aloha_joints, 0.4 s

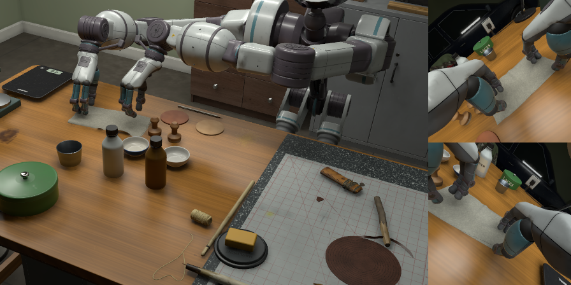R joints 20 74 33 106 81 -72 -3, 626 -617 938, 4 1 -100, 98 18 4, 45, tips 21 33 154, 30 99 154, 6 99 154. L joints 134 -18 -91 82 61 -89 93, 613 -446 963, 4 0 -100, -99 13 -4, 24, tips 21 -36 153, 30 -80 155, 6 -80 155. Torso joints 316. Camera 1947 360 1840, -78 -31 -54, -40 91 6
[2.347, -0.308, -1.595, 1.438, 1.059, -1.554, 1.631, 0.20, 0.021, -0.036, 0.153, 0.030, -0.080, 0.155, 0.006, -0.080, 0.155, 0.344, 1.289, 0.582, 1.847, 1.420, -1.257, -0.058, 0.38, 0.021, 0.033, 0.154, 0.030, 0.099, 0.154, 0.006, 0.099, 0.154, 0.316]

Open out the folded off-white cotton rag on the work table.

[2.347, -0.309, -1.596, 1.436, 1.059, -1.553, 1.630, 0.20, 0.022, -0.035, 0.152, 0.030, -0.080, 0.155, 0.006, -0.081, 0.155, 0.340, 1.282, 0.579, 1.847, 1.416, -1.252, -0.063, 0.39, 0.021, 0.033, 0.154, 0.030, 0.099, 0.154, 0.006, 0.099, 0.154, 0.316]
